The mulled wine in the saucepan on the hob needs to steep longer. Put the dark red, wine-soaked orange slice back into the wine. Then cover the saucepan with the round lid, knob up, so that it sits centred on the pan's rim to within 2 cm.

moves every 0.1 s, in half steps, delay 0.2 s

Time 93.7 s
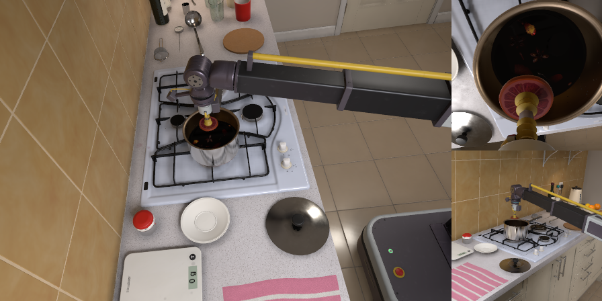C552 R473680421500600500493500600000e498634418

hold
hold
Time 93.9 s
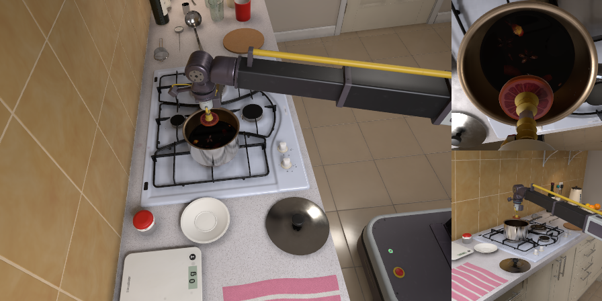C552 R473680423500600500493500600000e498634419

R498512499
R500528500
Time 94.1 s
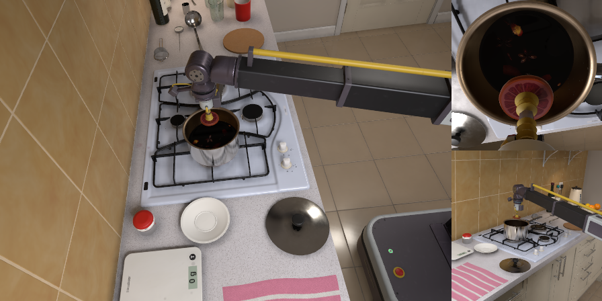C552 R473680423500600500493500600000e498634418

R500550500
R500566500
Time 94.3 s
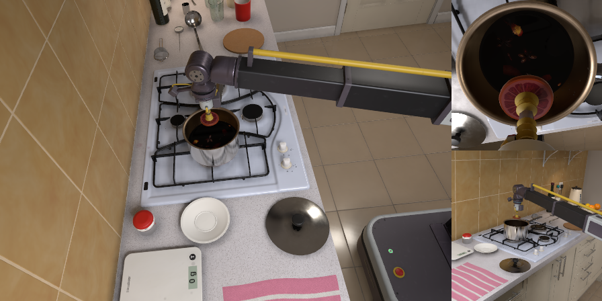C552 R473682423500600500493500600000e498637418

R500574500
R501574498
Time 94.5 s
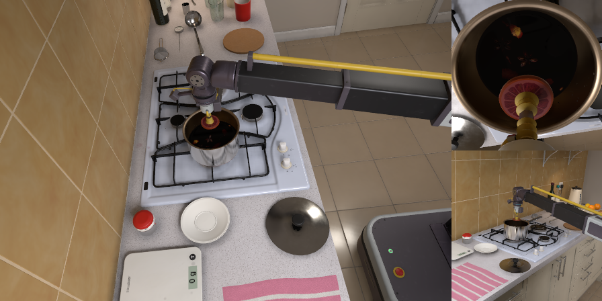C552 R473687423500600500493500600000e498642418

R500554500
R500540500
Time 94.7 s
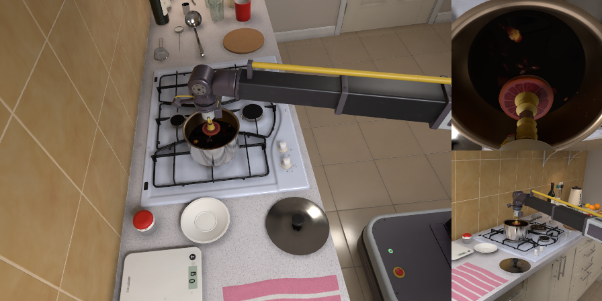C552 R473695423500600500493500600000e498649418

R500526500
R500520500
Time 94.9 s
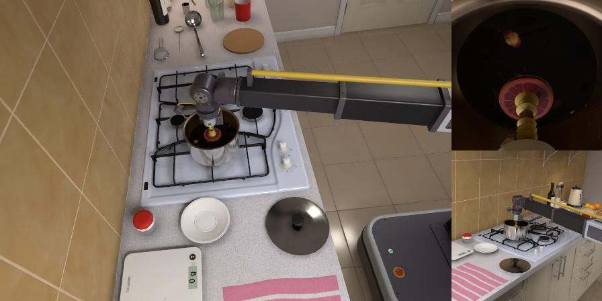C552 R473701423500600500493500600000e498653418

R500512500
R500506500500500500530
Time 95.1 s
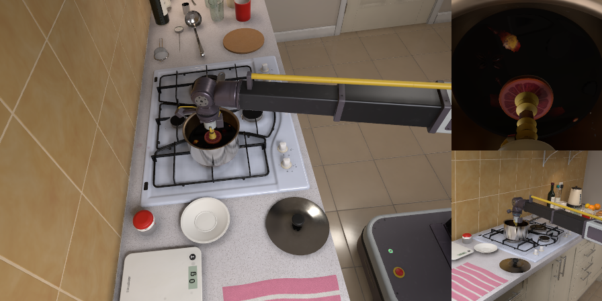C552 R473703423500600500493500600000e498655418

R500502500
hold
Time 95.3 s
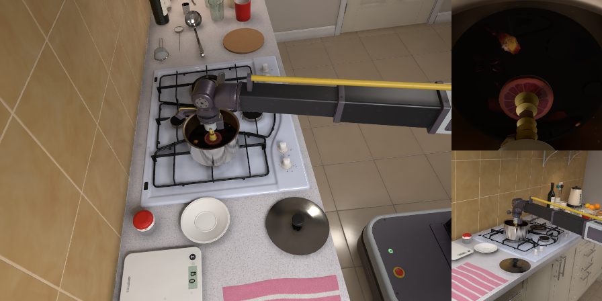C552 R473704423500600500493500600000e498656418

hold
hold
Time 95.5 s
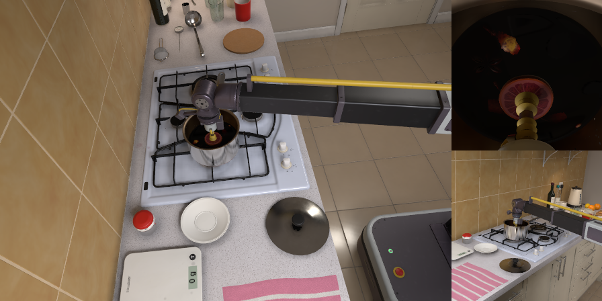C552 R473704423500600500493500600040e498656418

hold
R500484500
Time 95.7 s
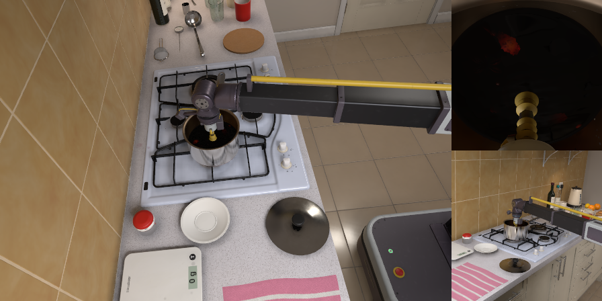C552 R473705423500600500493500600040e498656418

R501464498
R506436494
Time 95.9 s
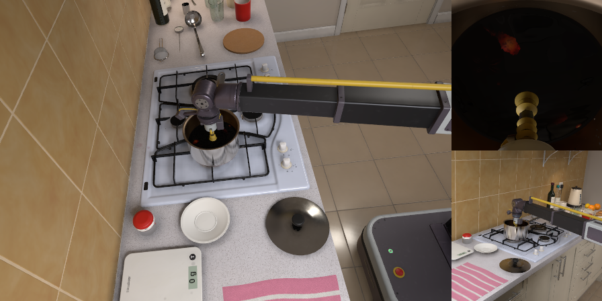C552 R473704423500600500493500600040e498655418

R512416488
R528410470
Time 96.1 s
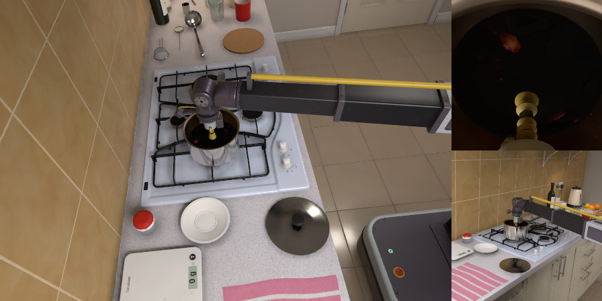C552 R474700423500600500493500600040e498650418

R543422449
R559448431
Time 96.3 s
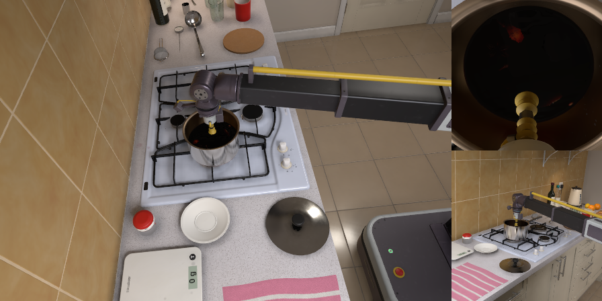C552 R475690421500600500493500600040e501641416

R569470423
R574490419
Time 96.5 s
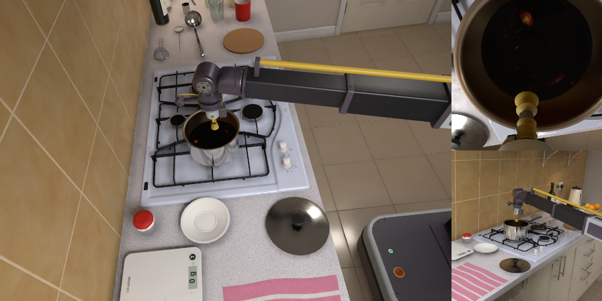C552 R480683415500600500493500600040e507636409

R575498417
R574502414
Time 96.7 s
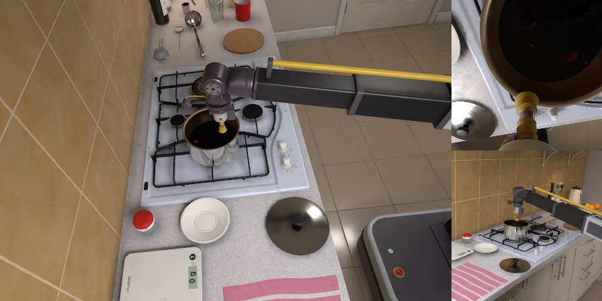C552 R488681407500600500493500600040e514635402

R574502414
R574500414
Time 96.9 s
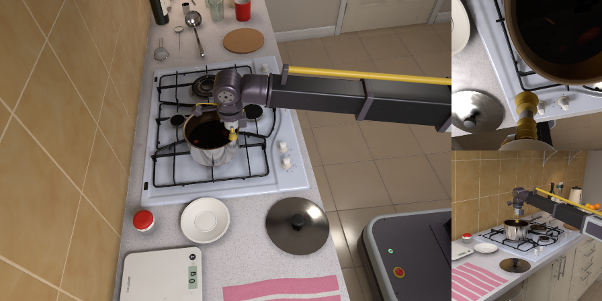C552 R495681398500600500493500600040e522635394

R576500415
R576502415
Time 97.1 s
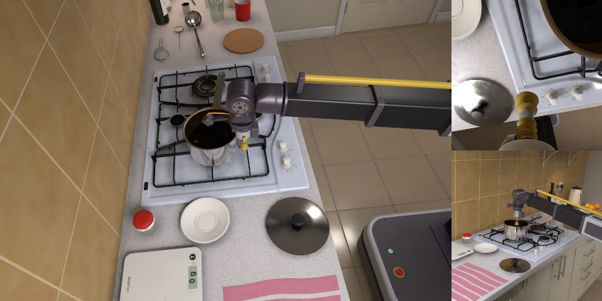C552 R503681389500600500493500600040e530635386

R574504414
R573508416
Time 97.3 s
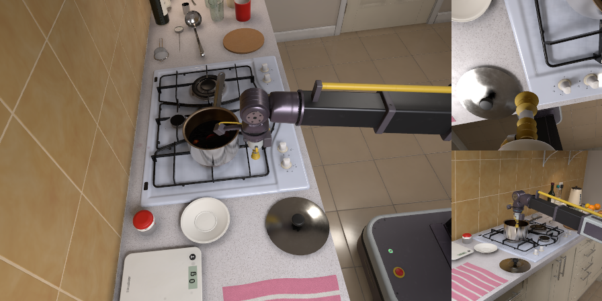C552 R511681380500600500493500600040e538636378

R574516419
R568536424
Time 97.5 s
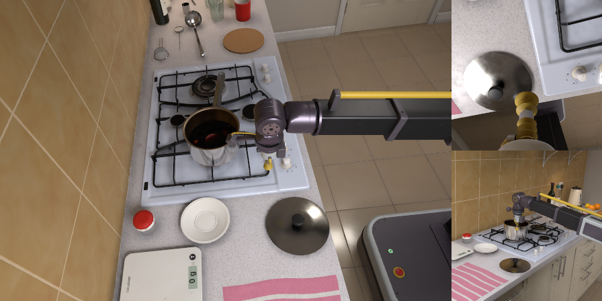C552 R519681371500600500493500600040e545636371

R561556432
R544574447
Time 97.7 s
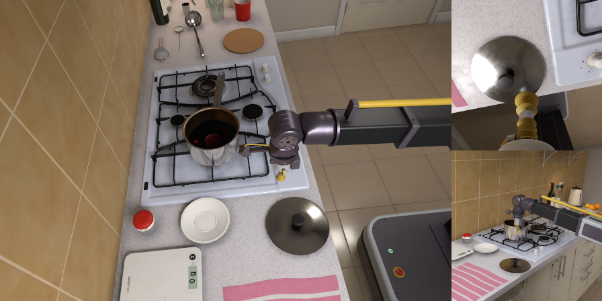C552 R526683363500600500493500600040e553639364

R530582467
R514570485
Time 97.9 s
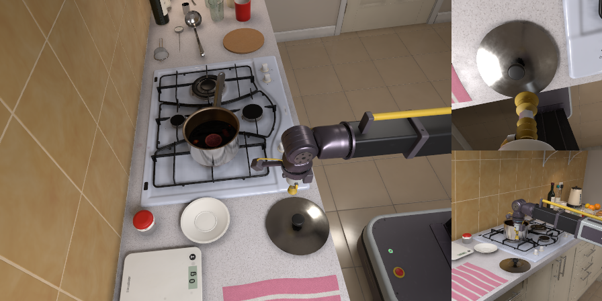C552 R532690356500600500493499600040e558645359

R506550494
R501526498
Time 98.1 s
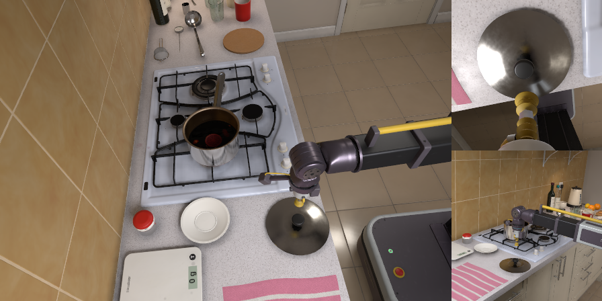C552 R535699354500600500493500600040e559652357

hold
hold
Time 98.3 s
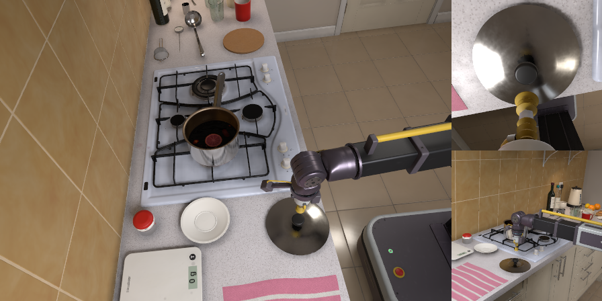C552 R535703353500600500493500600040e560655357

hold
hold
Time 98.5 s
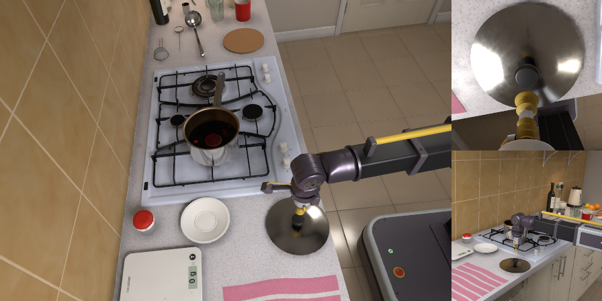C552 R535703353500600500493500600040e560655357

hold
hold
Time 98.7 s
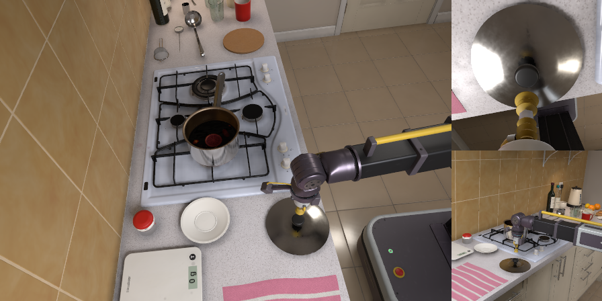C552 R535703353500600500493500600040e560655357

hold
hold
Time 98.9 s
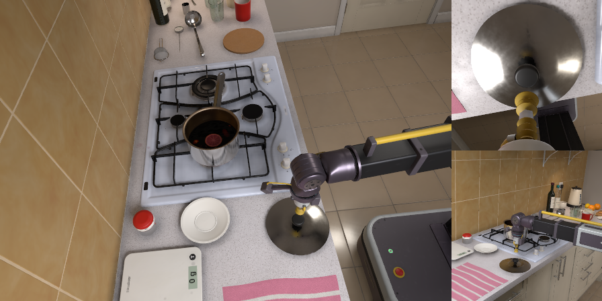C552 R535703353500600500493500600040e560655357

hold
hold
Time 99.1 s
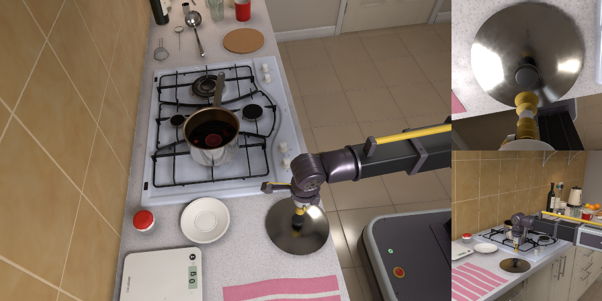C552 R535703353500600500493500600040e560655357

hold
hold
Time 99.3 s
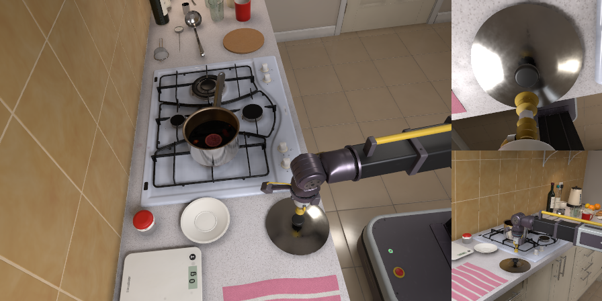C552 R535703353500600500493500600040e560655357

hold
hold
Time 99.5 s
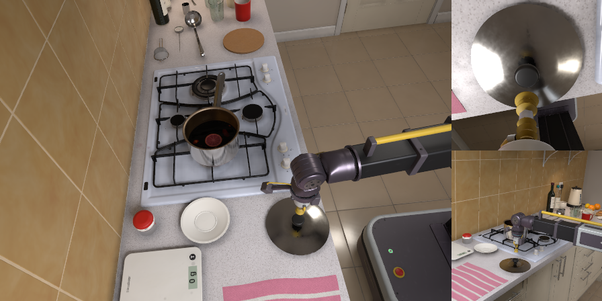C552 R535703353500600500493500600040e560655357

hold
R500512500
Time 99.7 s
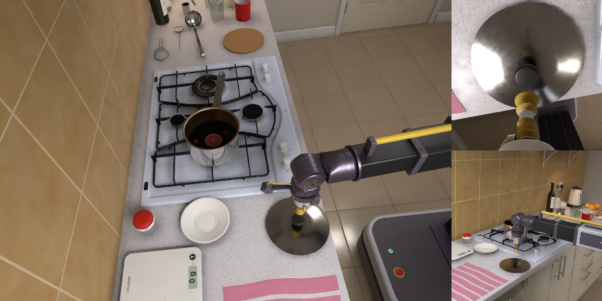C552 R535703353500600500493500600040e560655357

R500526500
R500542500
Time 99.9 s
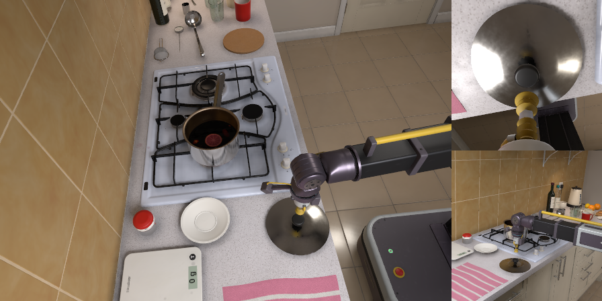C552 R535703353500600500493500600040e560656357

R500548500500500500460
R500542500
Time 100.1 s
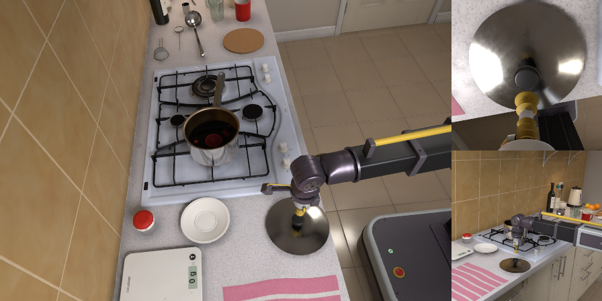C552 R535707353500600500493500600040e560659357

R500528500
R500520500
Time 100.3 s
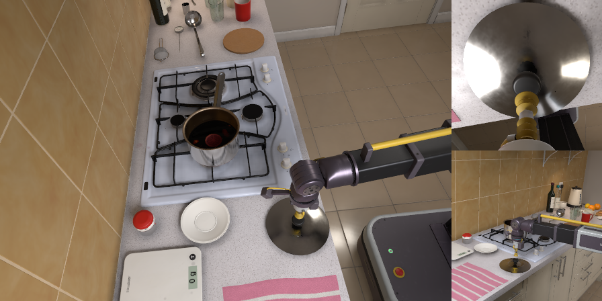C552 R535712353500600500493500600040e559663357

R500516500
hold
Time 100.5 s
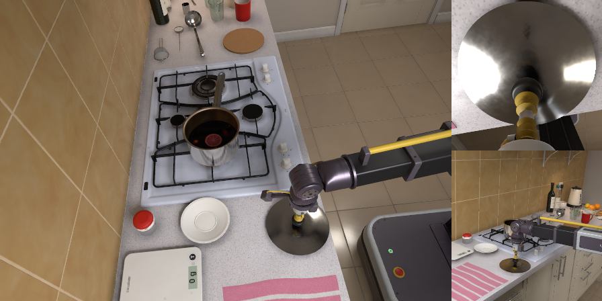C552 R535715353500600500493500600000e559665357

hold
R500494500
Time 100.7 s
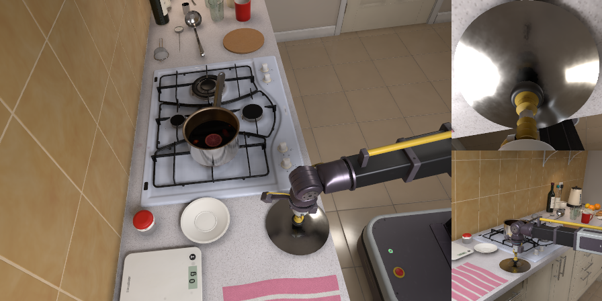C552 R535716353500600500493500600000e559665357

R500480500
R500458500
